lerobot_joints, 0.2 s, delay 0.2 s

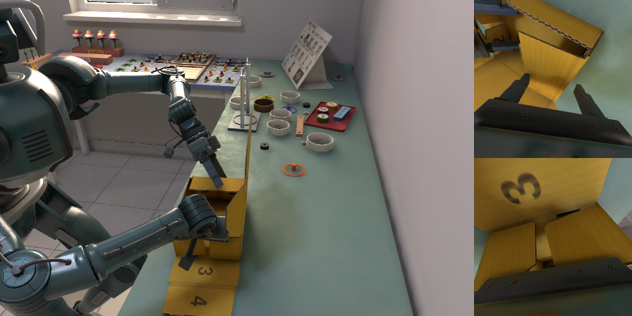R joints 67 31 -68 79 98 -74 -52, 522 -57 779, -6 58 -81, -100 -7 3, 70. L joints 78 47 -82 116 -124 62 -92, 516 99 841, 56 -33 -76, -8 89 -45, 88. Torso joints 252. Base. Camera 721 -722 1415, -16 84 -51, 98 19 0
{"right_j1.pos": 67.3, "right_j2.pos": 30.6, "right_j3.pos": -68.5, "right_j4.pos": 79.0, "right_j5.pos": 97.8, "right_j6.pos": -73.9, "right_j7.pos": -52.4, "right_grip.pos": 64, "left_j1.pos": 78.0, "left_j2.pos": 46.5, "left_j3.pos": -81.6, "left_j4.pos": 116.0, "left_j5.pos": -124.4, "left_j6.pos": 62.1, "left_j7.pos": -92.2, "left_grip.pos": 80, "t1.pos": 252.4, "forward.pos": 0.0, "left.pos": 0.0, "turn_left.pos": 0.0}

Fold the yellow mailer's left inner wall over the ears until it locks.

{"right_j1.pos": 66.1, "right_j2.pos": 29.6, "right_j3.pos": -68.8, "right_j4.pos": 76.8, "right_j5.pos": 98.6, "right_j6.pos": -73.9, "right_j7.pos": -53.7, "right_grip.pos": 64, "left_j1.pos": 79.2, "left_j2.pos": 41.4, "left_j3.pos": -84.8, "left_j4.pos": 113.7, "left_j5.pos": -127.1, "left_j6.pos": 69.1, "left_j7.pos": -92.4, "left_grip.pos": 63, "t1.pos": 251.5, "forward.pos": 0.0, "left.pos": 0.0, "turn_left.pos": 0.0}
